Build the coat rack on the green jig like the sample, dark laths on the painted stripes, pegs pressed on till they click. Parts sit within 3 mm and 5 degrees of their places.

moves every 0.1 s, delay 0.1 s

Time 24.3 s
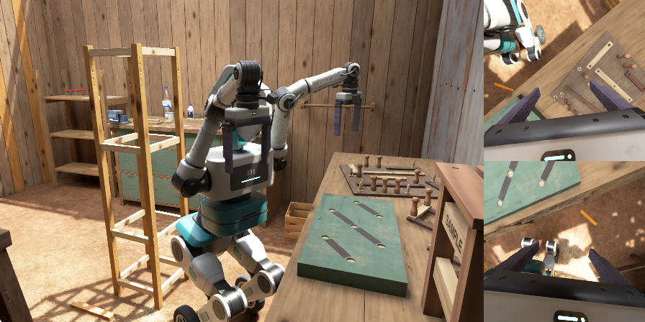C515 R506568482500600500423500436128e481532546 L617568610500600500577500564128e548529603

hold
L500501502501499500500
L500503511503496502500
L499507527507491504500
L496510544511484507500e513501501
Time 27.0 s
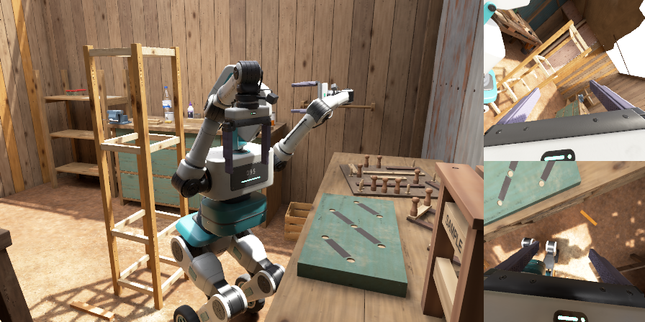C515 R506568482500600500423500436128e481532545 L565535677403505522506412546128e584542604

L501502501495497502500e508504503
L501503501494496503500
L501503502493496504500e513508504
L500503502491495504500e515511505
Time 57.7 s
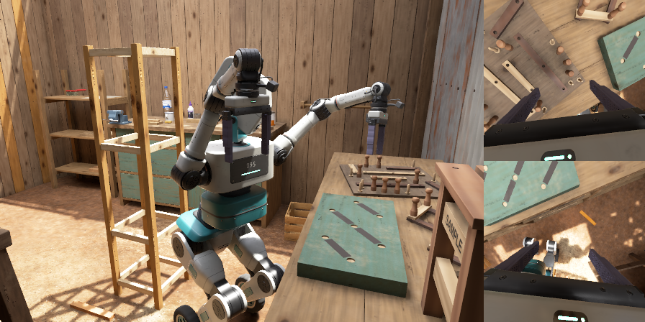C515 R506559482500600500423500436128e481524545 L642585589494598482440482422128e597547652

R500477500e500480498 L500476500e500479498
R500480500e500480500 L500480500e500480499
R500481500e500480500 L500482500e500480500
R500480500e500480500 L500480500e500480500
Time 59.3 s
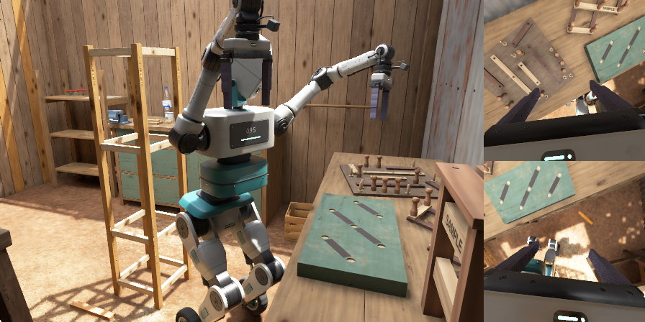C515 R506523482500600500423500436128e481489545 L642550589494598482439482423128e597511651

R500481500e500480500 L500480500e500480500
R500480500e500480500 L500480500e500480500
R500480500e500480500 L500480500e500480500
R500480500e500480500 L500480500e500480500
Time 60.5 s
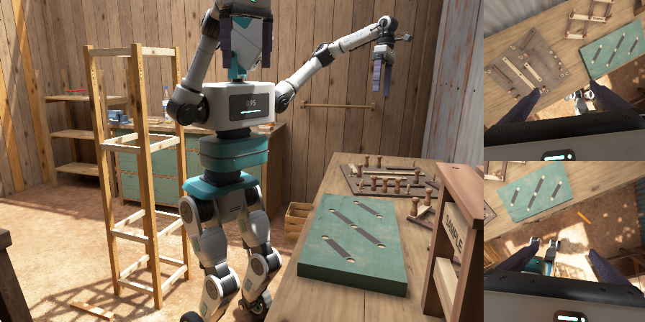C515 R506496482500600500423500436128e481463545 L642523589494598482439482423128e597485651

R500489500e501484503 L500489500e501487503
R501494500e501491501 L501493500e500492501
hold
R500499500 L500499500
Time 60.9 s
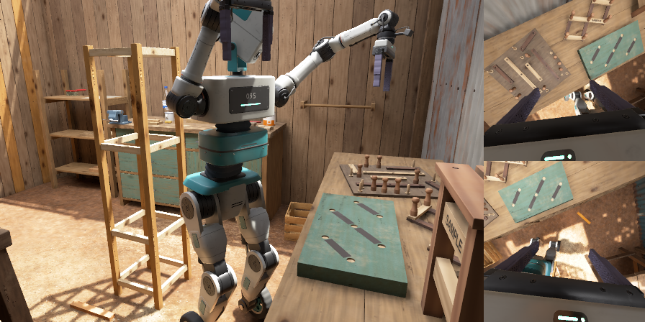C515 R506493482500600500423500436128e481456546 L642519589494598482439482423128e597479652

hold
hold
hold
B502500499
B510500491
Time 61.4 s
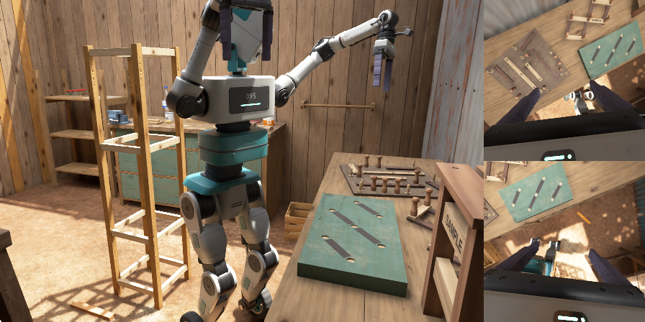C515 R506492482500600500423500436128e481457546 L642519589494598482439482423128e597479652

B525500478
R501501497 L501501496 B540499466
B550498458
B552498457
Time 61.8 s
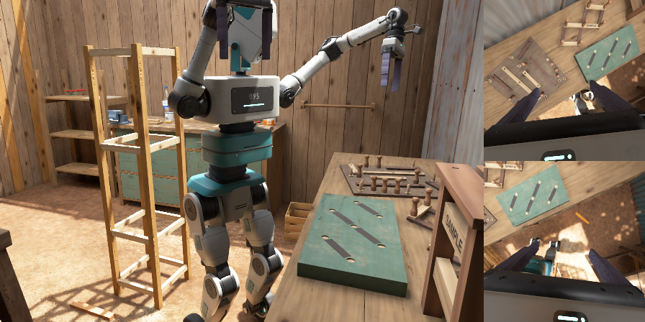C515 R505492475500600499420500440128e484456539 L647518573493598482435482427128e606479638

B545498462
B533499472
B516500486
L499499504
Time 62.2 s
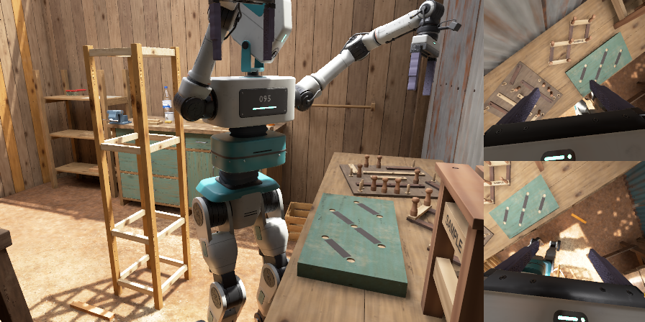C515 R503493456500600500413500450128e489457523 L655519538490598484427482434128e622479608

hold
hold
hold
hold
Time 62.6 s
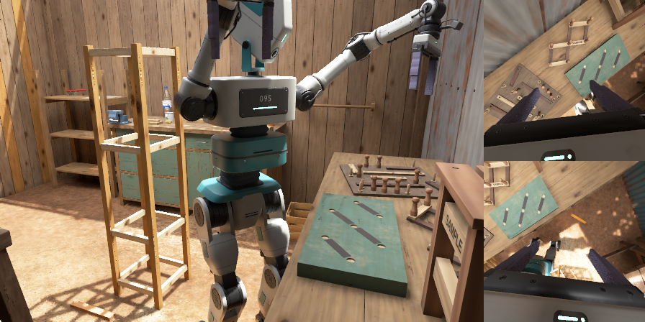C515 R502492457500600500413500450128e489456523 L655519538491598483426482435128e622479607

hold
hold
hold
hold
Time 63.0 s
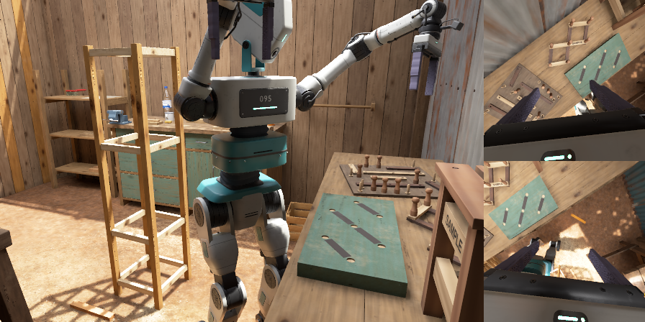C515 R502492456500600500413500450128e489457523 L655519538490598483426482435128e622479607

L501500501
L502501503500499499500
L505502507501497499500
L509503512501495498500
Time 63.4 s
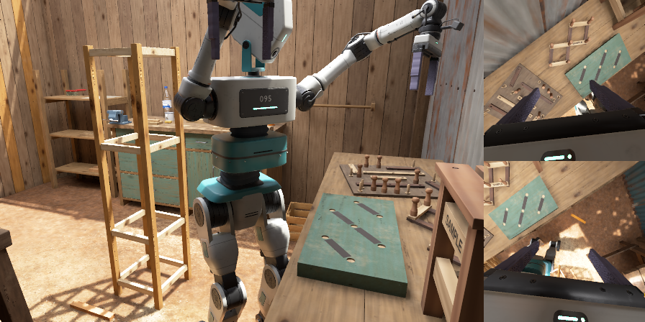C515 R502492456500600500413500450128e489457523 L655519538491598483427482434128e622479607

L512504517502494497500e496500512
L515506522502492496500e495499515
L517508526502491496500e495501518
L518510530503490496500e496504520
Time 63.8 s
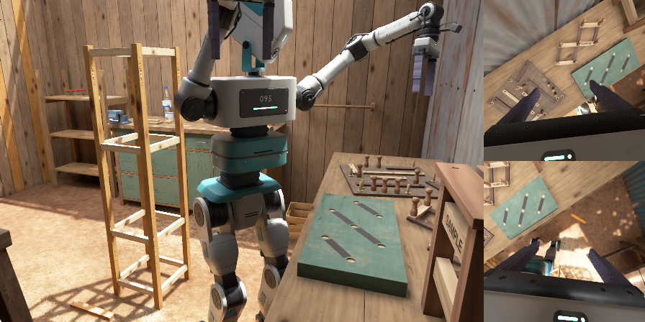C515 R502492456500600500413500450128e489456523 L659521544496599485431486429128e621480612

L519513534503489495500e495505522
L519516536503488495500e494507524
L518519538503487496500e494509524
L517523539503487496500e495511524
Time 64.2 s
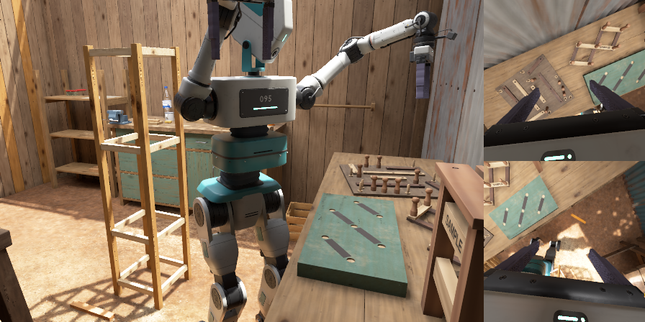C515 R502492456500600500413500450128e489457523 L668527559506599489445494417128e619482622

L515527539503488497500e495513525
L513531537503489497500
L510534534503490498500
L507537530503491498500e497520521
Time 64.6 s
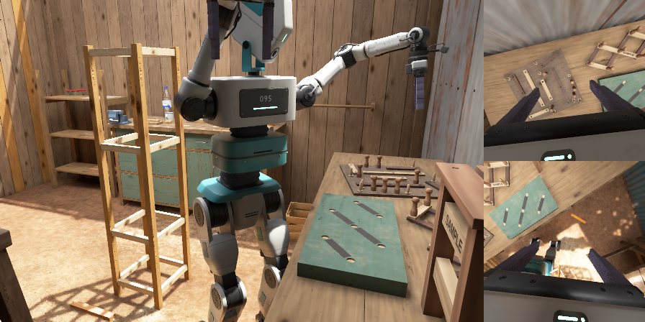C515 R502492456500600500413500450128e489456523 L675538576512599494461499408128e617488633

L504540525502492498500e498523520
L501541519502493499500e499524517
L499541513502495499500e500524514
L497541507501497499500e501525512
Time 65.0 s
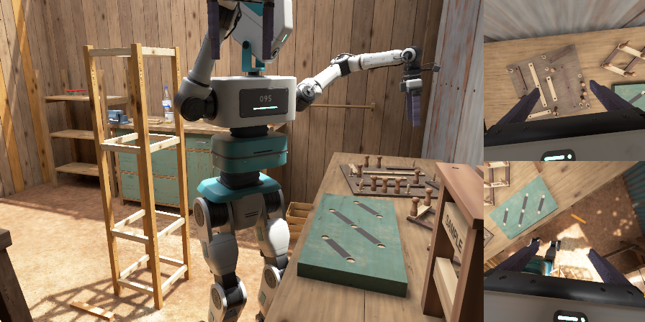C515 R502492456500600500413500450128e489457523 L677555587515599499473503404128e615498642

L495540501501498498500e502526510
L493538495500499498500e503525507
L492535490499500498500e503522504
L491532487499502498500e504522502
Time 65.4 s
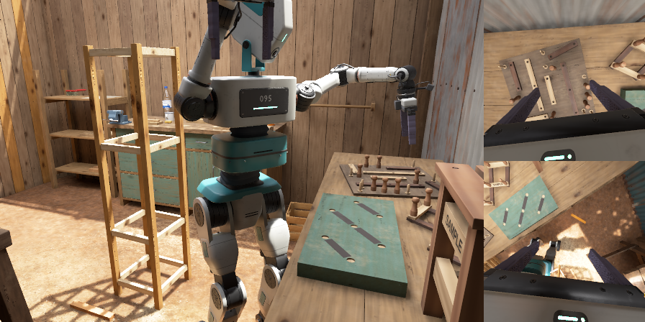C515 R502492456500600500413500450128e489456523 L675571588517599500476504403128e616509647

L491528484499503498500e505521500
L491523481498503498500e504518500
L490520481498503498500e504517499
L490516482498503498500e505513496
